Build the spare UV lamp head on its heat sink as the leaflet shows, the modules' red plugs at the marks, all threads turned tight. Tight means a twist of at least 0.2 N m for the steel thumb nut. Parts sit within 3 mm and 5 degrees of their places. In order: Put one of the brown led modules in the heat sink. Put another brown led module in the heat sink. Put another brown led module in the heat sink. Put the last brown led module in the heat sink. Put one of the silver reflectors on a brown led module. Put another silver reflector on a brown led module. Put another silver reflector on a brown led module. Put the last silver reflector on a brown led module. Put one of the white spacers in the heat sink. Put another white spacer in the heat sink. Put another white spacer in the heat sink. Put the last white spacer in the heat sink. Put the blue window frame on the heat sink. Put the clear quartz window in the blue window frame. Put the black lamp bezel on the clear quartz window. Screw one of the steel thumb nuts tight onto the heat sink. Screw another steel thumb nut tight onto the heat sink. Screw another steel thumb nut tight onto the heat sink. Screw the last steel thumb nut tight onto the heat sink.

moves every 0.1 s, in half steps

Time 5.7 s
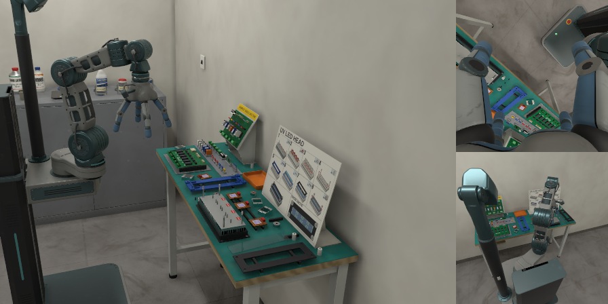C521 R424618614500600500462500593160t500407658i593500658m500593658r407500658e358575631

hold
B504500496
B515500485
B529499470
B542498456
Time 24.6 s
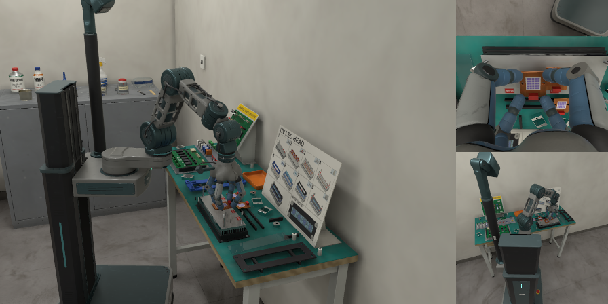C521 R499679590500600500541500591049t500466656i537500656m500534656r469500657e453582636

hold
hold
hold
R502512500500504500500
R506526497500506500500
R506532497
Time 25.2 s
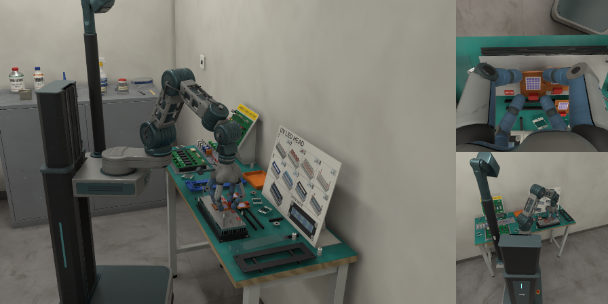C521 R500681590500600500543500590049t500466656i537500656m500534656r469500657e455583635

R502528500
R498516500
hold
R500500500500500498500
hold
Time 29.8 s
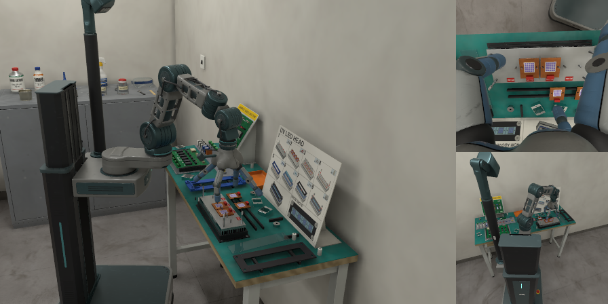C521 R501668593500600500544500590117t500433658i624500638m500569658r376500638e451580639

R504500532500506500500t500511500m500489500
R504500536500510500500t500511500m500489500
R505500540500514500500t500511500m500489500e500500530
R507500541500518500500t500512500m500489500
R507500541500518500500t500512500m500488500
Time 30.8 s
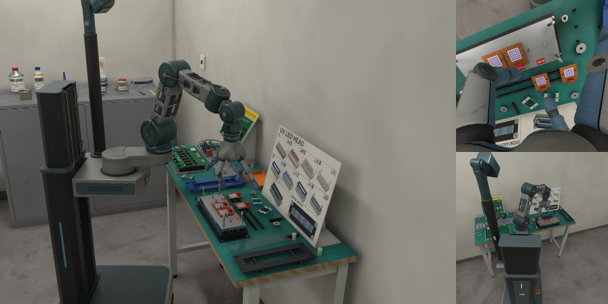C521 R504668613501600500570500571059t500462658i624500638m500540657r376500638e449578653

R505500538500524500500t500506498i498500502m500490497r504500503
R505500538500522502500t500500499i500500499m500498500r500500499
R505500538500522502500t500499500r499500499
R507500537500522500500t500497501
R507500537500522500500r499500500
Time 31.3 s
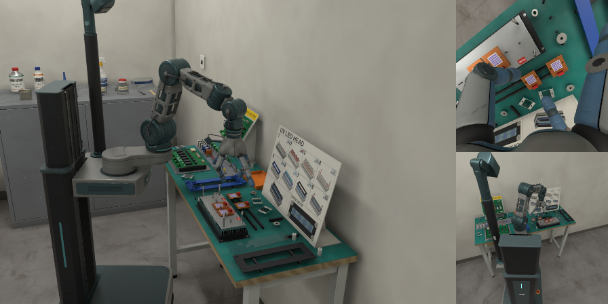C521 R505668623500600499584501555056t500462657i624500638m500537657r376500638e448578659

R507500539502522500500
R507502539502520500500m500501500
R507502539500518500500
R507504539500514500500
R505506538500512500500
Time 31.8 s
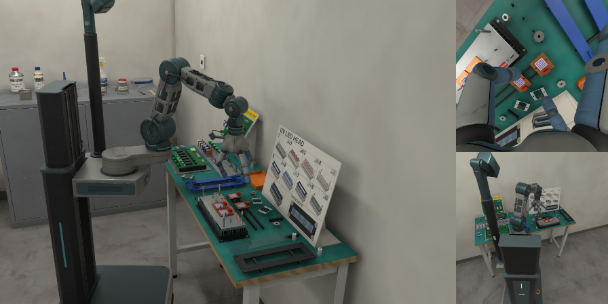C521 R507669634500600500592500540057t500462657i624500638m500538657r376500638e448577664

R504506534500508500500
R503506528500504500500
R503508522502502500500
R502510514
R501508506
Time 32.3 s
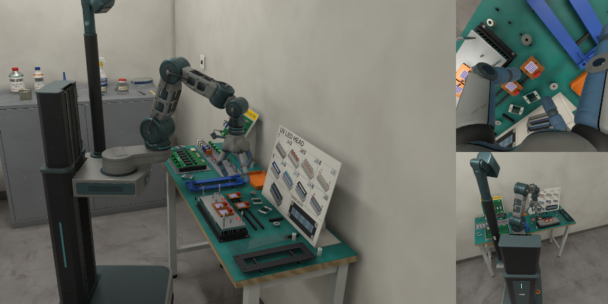C521 R508671640500600500593500537057t500462657i624500638m500538657r376500638e448578667

R500504502
R500502500
hold
hold
hold
R500520500500502500500
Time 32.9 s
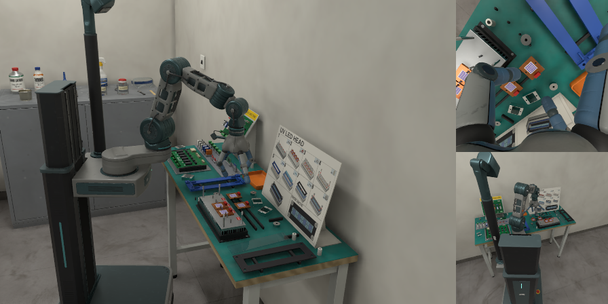C521 R508672640500600500593500536057t500462657i624500638m500538657r376500638e448578667

R500544500
R500572500
R500586500
R500576500
R500554500
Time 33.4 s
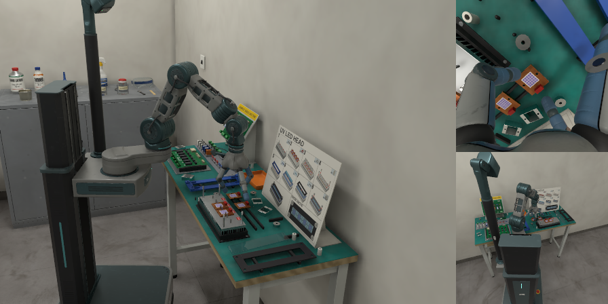C521 R508690640499600500593500536057t500462657i624500638m500538657r376500638e455581663

R500534500
R500524500
R500512500
hold
hold
Rt500505500m500495500
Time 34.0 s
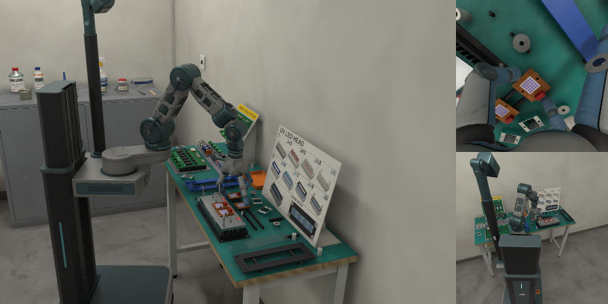C521 R508694640500600500593500536057t500462657i624500638m500538657r376500638e458583662

hold
Rt500505500m500495500
Rt500505500m500495500
Rt500505500m500495500
Rt500502499m500496498
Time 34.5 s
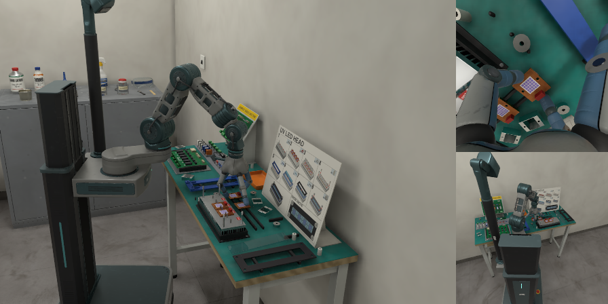C521 R508694640500600500593500536045t500469658i624500638m500533658r376500638e458583662

Rt500507497i497500502m500487495r503500502
Ri494500505r505500505
Ri493500506r507500506
Rt500506498i493500505m500491497r507500505
Rt500507498i493500505m500489497r505500504
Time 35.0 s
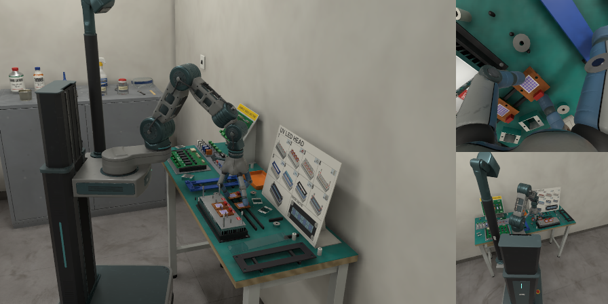C521 R508694640500600500593500536038t500471656i616500645m500528656r384500645e458583662

Ri493500505m500488496r506500504
Rt500509497i494500504m500487495r507500505
Rt500510496i494500504m500485494r507500504
Rt500511496i494500504m500484493r507500504
Ri494500504m500483493r506500504
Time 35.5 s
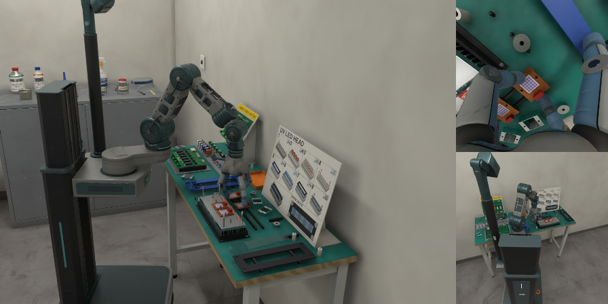C521 R508694640500600500593500536038t500471656i607500651m500528656r393500651e458583662

R500498500t500512495i494500503m500482492r506500503
R500490500t500513495i495500503m500481492r505500503
R500474498t500514494i495500502m500480491r505500502
R498446496
R495422493i497500502r503500502
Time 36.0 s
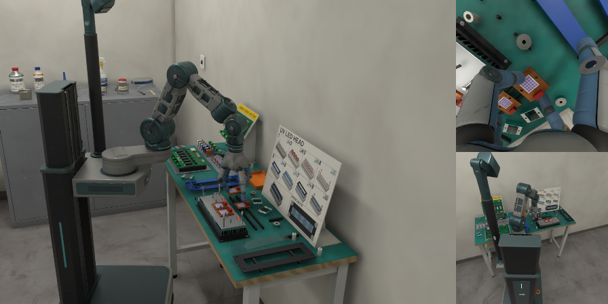C521 R508686639500600500593500536037t500471657i599500655m500527656r401500655e455581663

R481412476
R468416454e452482506
R451442429500500500500
R441472415
R439504411
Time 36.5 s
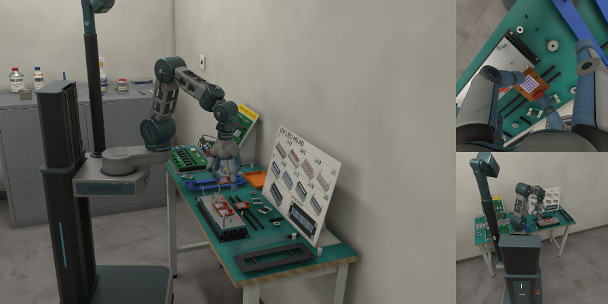C521 R497672624501600500593499536037t500471657i598500656m500527656r402500656e444576663

R444522420
R464536450
R485540478
R498526496
hold
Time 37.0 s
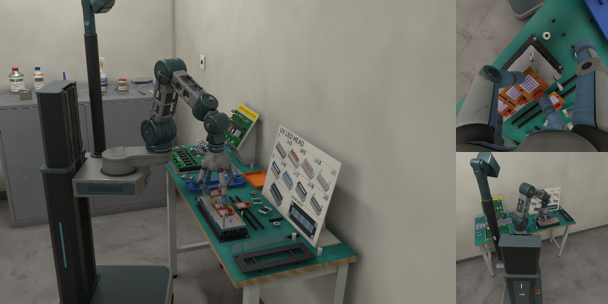C521 R490680615500600500593500536037t500471657i598500656m500527656r402500656e444577656

hold
hold
hold
R504506501497500506500
R508512503497500512500
R508518503497500510500
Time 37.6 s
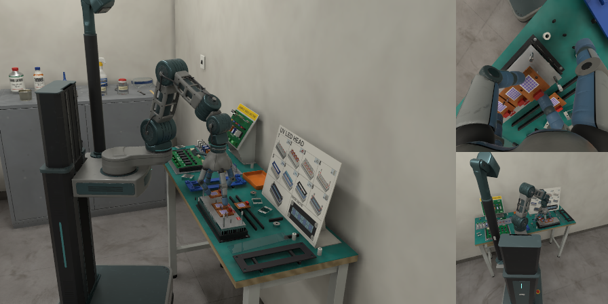C521 R491681615496600499593504536037t500471657i598500656m500527656r402500656e447578656

R504520501497500506500
R500522500
R502522502
R500514500
hold
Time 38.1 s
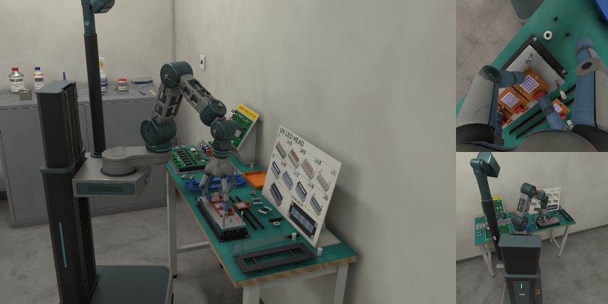C521 R491686615493600498593508536037t500471657i598500656m500527656r402500656e450579654

R498500500
hold
R500500500
Rt500508497m500490496
Rt500500501m500501500
Rt500498500m500502500
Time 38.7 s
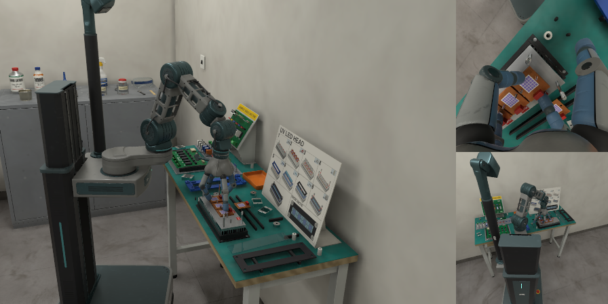C521 R491686615493600498593507536038t500471657i598500656m500528656r401500656e450579654

Rt500496500m500504500
Rt500493499i507500496m500507500r494500497
Rt500494500i514500492m500507501r488500493
Ri518500488m500506501r484500490
Rt500498501i517500488m500505501r486500490
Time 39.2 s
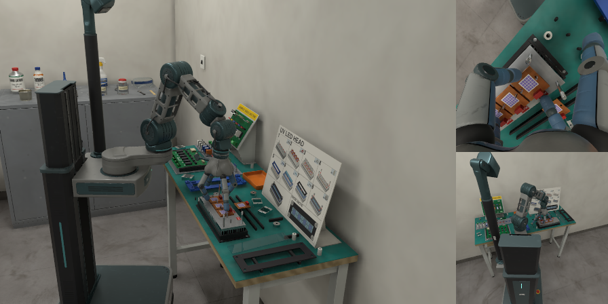C521 R491686615493600498593507536052t500463657i610500649m500534657r391500650e450579654

Rm500505501r487500490
Ri508500493r490500492
Rm500504501r493500494
Rm500501500
Rm500499500
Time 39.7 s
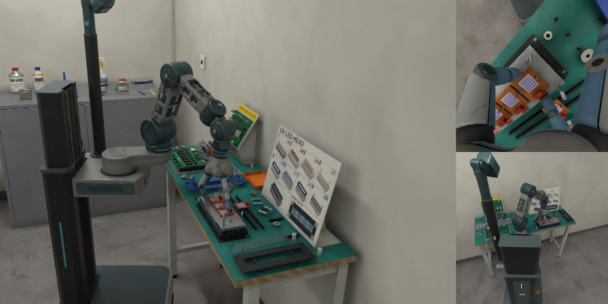C521 R491686615493600498593507536058t500462658i623500639m500539657r377500639e450579654

Ri501500499r499500499
R500492500
R500482500
R502460500502498500500
R506436501
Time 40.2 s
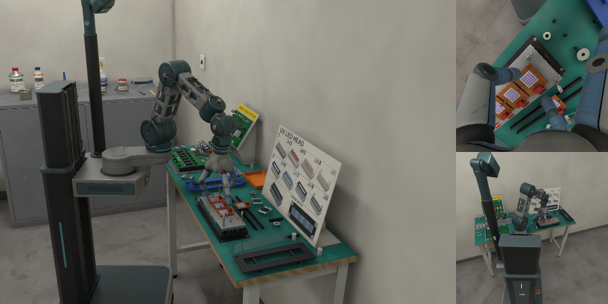C521 R491680615493600498593507537057t500462658i624500638m500538657r376500638e449578655

R527426505502494498500
R558436513501488496500
R585460516503486494500
R597486518503484492500
R585506518503486492500
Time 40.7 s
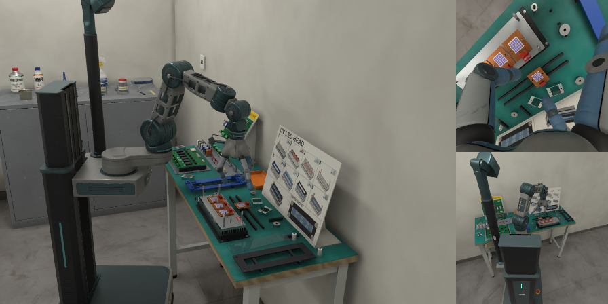C521 R510669619498600499588502547057t500462658i624500638m500538657r376500638e452579655

R560520515
R535520508
R514510502500498498500
R504502500
hold
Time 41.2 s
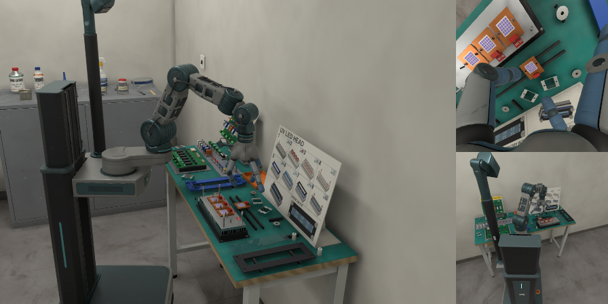C521 R516671620500600500587500549057t500462658i624500638m500538657r376500638e457582653

hold
R500526500
R500554500
R500582500
R500596500
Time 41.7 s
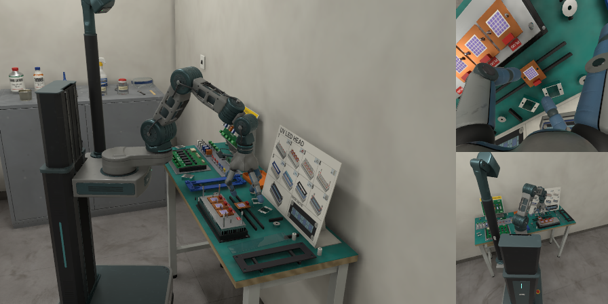C521 R516684620500600500587500549057t500462658i624500638m500538657r376500638e460584652

R500582500
R500554500
R498526500
hold
hold
hold
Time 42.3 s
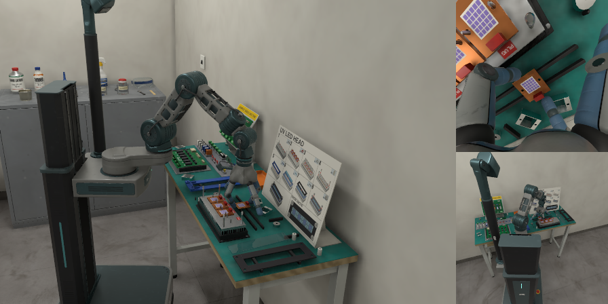C521 R516694620500600500587500549057t500462658i624500638m500538657r376500638e465588649

hold
Rt500505500m500495500
hold
Rt500505500m500495500
Rt500505500m500495500
Rt500501500m500499500
Rt500506498i499500501m500491497r502500502
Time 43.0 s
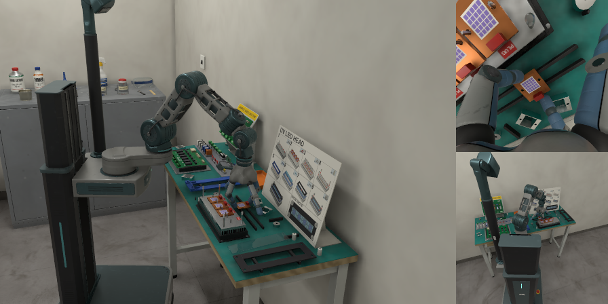C521 R516694620500600500587500549047t500468658i624500638m500534658r376500638e465588649

Rt500511495i496500504m500482492r506500505
Rt500515493i493500506m500476489r507500506
Rt500512495i493500506m500480492r507500505
Rt500514494i493500505r507500505
Ri493500505r507500505
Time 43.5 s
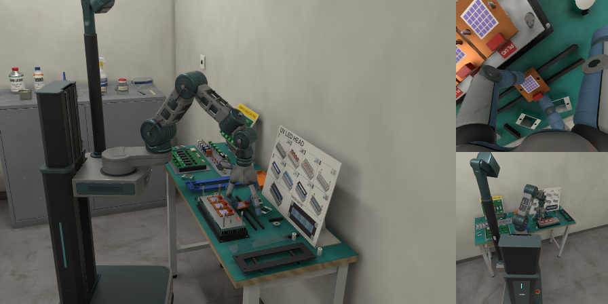C521 R516694620500600500587500549039t500471656i616500645m500529656r385500645e465588649

Ri493500505r507500505
Ri493500505m500481492r507500505
Ri493500505r507500504
Ri494500504r507500504
Ri497500502r508500504
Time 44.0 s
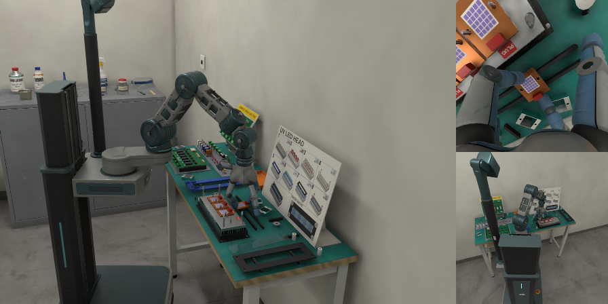C521 R516694620500600500587500549039t500471656i606500652m500529656r395500652e465588649

R500498500i500500499r507500504
R500484500
R500464498i499500500r503500502
R497430490500502500500i494500503e475484513
R495406476500504500500i493500504
